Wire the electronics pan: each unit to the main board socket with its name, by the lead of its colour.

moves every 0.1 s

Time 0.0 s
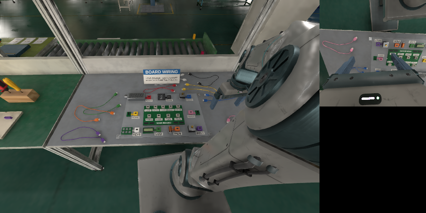C553 R575613330500600500401500486110e535521259

R500500500500500500460
R501502502500502500460
R502504506499504500460
R504508512499508500460
R506513518498512500462
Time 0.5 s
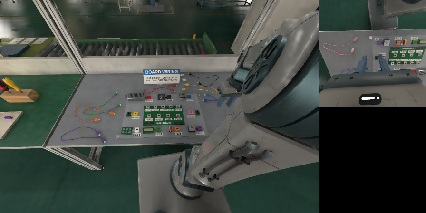C553 R577616334500600499400500495027e536521264

R508515521497515500500
R509516523496517500500
R509516522496518500500
R508517522495518501500
R508517522495518501500
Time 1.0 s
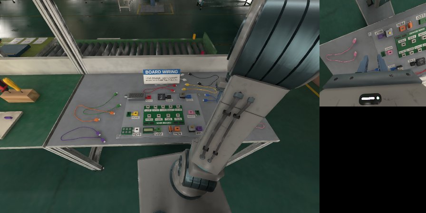C553 R581625346497600491404500527027e540523285

R509516523494517501500
R508516523494517502500
R508516523494517503500
R509516522494517504500
R509517522493517505500
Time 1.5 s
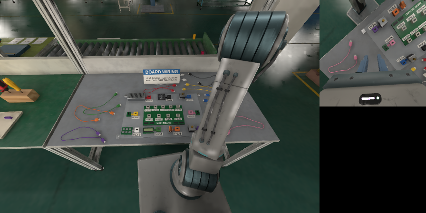C553 R586634359487597481418500557027e546532308

R509517522493516505500
R508517523493516506500
R508516522494516507500
R509516523494516507500
R509516523494516508500
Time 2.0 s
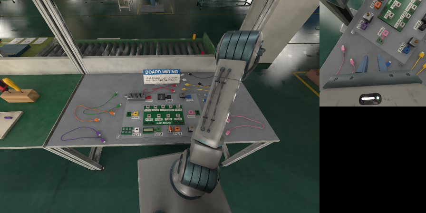C553 R590642370470592475437500577027e556547327

R508517523494515508500
R508517522494515509500
R508517522495515510500
R508518522496515510500
R508519521496515511500
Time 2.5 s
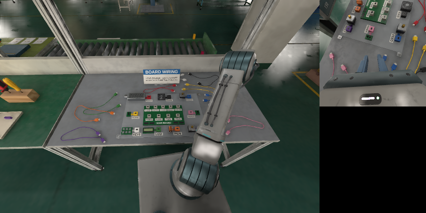C553 R595653384445581479464500593027e570567338

R507520520496514511500
R507521519497514512500
R506523516498514512500
R505524513498514512500
R503522510499514512500
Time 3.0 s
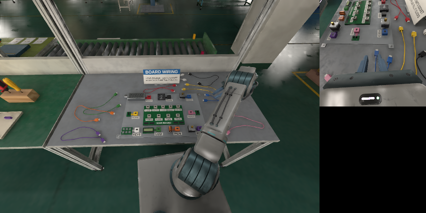C553 R599665392425565491489501599027e585589341

R502517505500513512500
R501511501500510510500
R500507500500507507500
R499504500500505505500
hold
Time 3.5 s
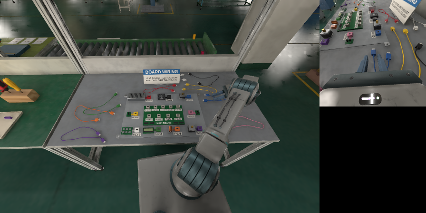C553 R599670393416554503504500600027e592598338

hold
R500500500
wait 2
R499500500
R495499501
R490498501
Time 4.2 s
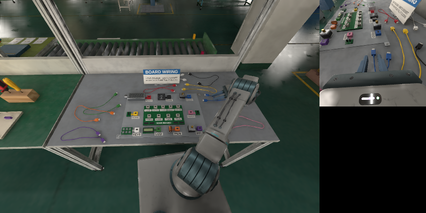C553 R599670393415553503504500600027e591597338

R483498501
R480498502
R479501502
R482505502
R489512501500500501500
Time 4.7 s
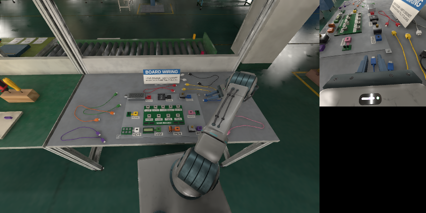C553 R588670394415553504504500600027e586591340

R497516500
R502515500
R502510500
R500506500
R500503500
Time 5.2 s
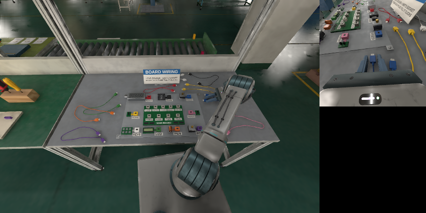C553 R588677394415552503504500600027e587596341

R500501500
R500501500500501500473
R500500500
hold
hold
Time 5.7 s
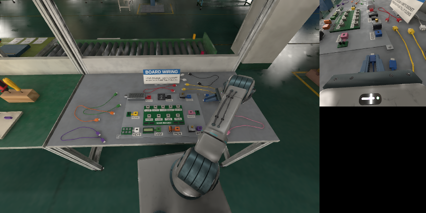C553 R588677394415552504505500600016e587596341

hold
hold
R500495500500499499500
R500490500500498499500
R500487500500497497500
R500487500500494494500
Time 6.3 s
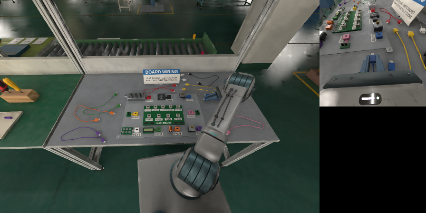C553 R588673394417555501501500600016e586593341

R499486500500491492500
R498486500501489490500
R498486501501488488500
R497486501502487487500
R496486501503486487500
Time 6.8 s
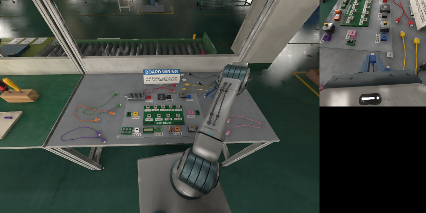C553 R587666395430570487482500598016e577584343

R495487501503486487500
R493488501503487487500
R492489501504487488500e472479502
R491489502505486488500
R490490503506486488500
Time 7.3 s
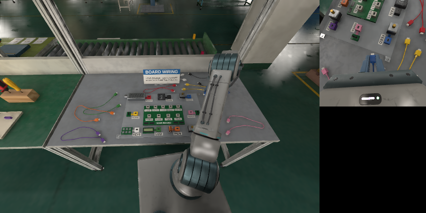C553 R583659396456587478455500589016e563572344

R489492503506486489500
R488494502507486489500
R488495503508486489500
R487495503508487489500
R487497503508487490500
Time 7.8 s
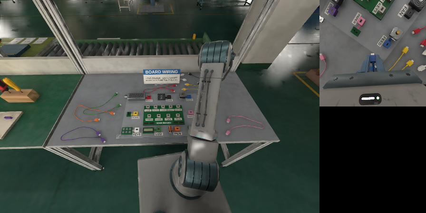C553 R576656398480596482433500575016e549560341

R486498503509486491500
R486498503510486491500
R487499504510487491500
R487500504510487492500
R487501503511486493500
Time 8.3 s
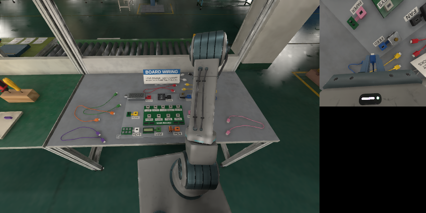C553 R569656400499600498416500555016e538550334

R486501503512486494500
R486502503512487494500
R487504503512487494500
R488506503512486495500
R490508503512486496500
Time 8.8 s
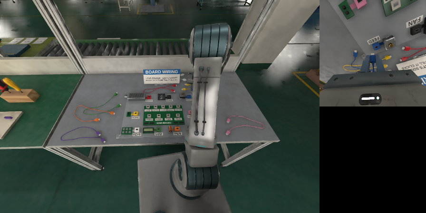C553 R562658401507598520406500534016e534543327

R492510502512487497500
R494512502513487497500
R495513501513487498500
R497513500512487499500
R499512500511488500500
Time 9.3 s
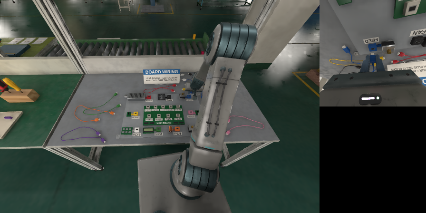C553 R559665402503589545400500507016e547542323

R500509500509491500500
R500505500507494500500
R499502501504496500500
hold
hold
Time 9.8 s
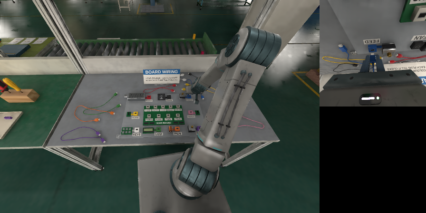C553 R559667402499585553400500498016e560544322

hold
hold
R500505500501500500500
R499509500501501500500
R499508501
R499506501
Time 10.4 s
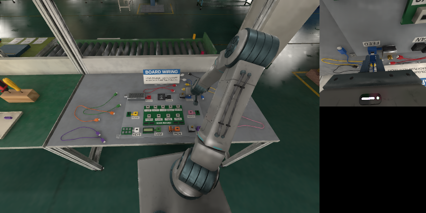C553 R559670402500585553400500499016e561546323

R500505500
R501504500
R500504500
R500506499
R500511499499500500500
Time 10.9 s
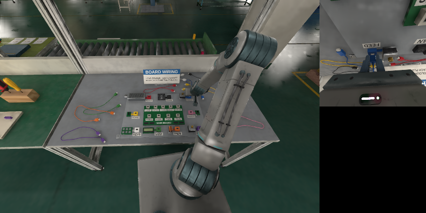C553 R559672403500584554400500499016e562548325

R500515499498500500500
R499516500497500500500
R499513499
R499514499
R499513499
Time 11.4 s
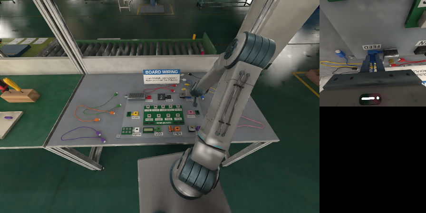C553 R559673403500584554400501499016e563549327

R499508499
R499502499499500500500
R499501499
hold
hold
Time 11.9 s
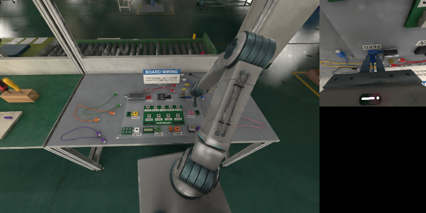C553 R559673403500584554400501500016e563548325

R499501499499500501511
hold
hold
hold
R500497499
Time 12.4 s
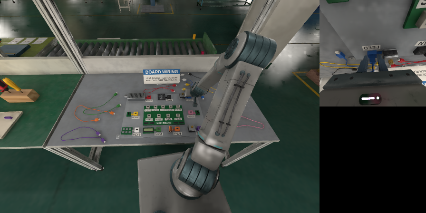C553 R559674402500584553400500500027e563549325

R500494496
R500487494
R500480492498500500500
R501475491496500500500
R500472493495500500500
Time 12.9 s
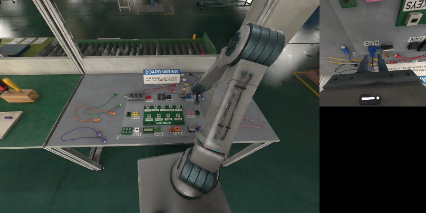C553 R559664398499586550400500500027e559542319

R501470495495500500500
R500469496495500499500
R500469496495500499500
R500470498495500500500
R501473498495500500500
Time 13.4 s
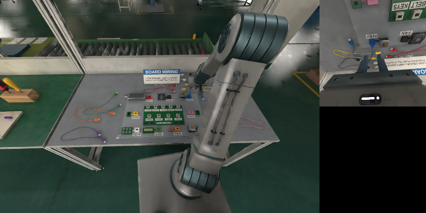C553 R559647397500591542400500499027e547533310

R501478499496500500500
R500486500497500500500
hold
R500500500499500500500
hold
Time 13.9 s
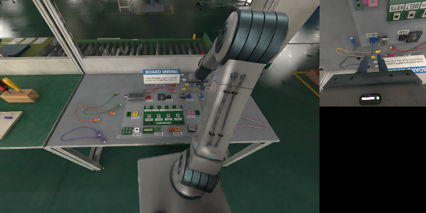C553 R559642396500592538400500499027e545531307

hold
R500498500
R500492500e498492500
R500484500e498483501
R500477500e499478500
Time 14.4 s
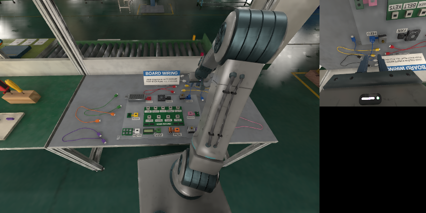C553 R559641396500592539400500499027e544532307

R500474500e499477497
R500475500e499478498
R500478500e500479500
R500480500e501480501
R500481500e500480501
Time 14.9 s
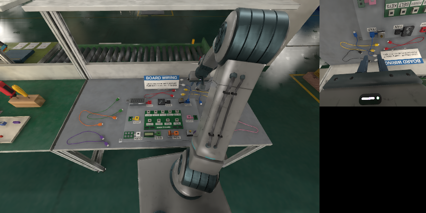C553 R559640396500592538400500499027e544531306

R500481500e500480501
R500485500e501481503
R500492500e502488503
Re501496502
hold
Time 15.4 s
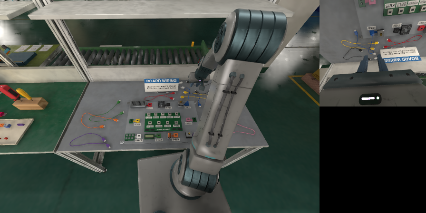C553 R559642396500592538400500499027e544531308

hold
hold
hold
B500500493
B500500477
R501500500 B500500459
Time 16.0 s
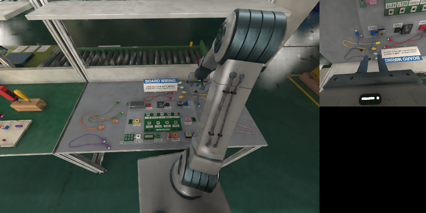C553 R559642396500592538400500499027e545531307

R502500500 B500500451
B500500459
B500500477
B505500495
B518500503
